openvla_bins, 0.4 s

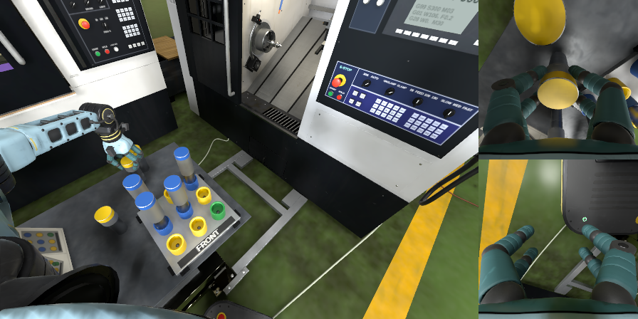R 235 745 677, 0 66 75, -96 -22 19, 63, tips 19 -40 131, 19 40 131, -19 40 131, -19 -40 131. L -414 14 732, 0 65 76, 100 2 -2, 27, tips 20 21 129, 19 -22 130, -19 -24 131, -19 24 131. Base. Head 17 49. Camera 1509, 0 -66 -75

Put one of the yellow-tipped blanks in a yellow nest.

128 128 128 128 128 128 144 128 128 128 128 128 128 128 128 128 128 128 128 179 125 83 128 128 128 28 128 128 128 128 128 128 128 128 128 128 128 128 128 128 128 128 128
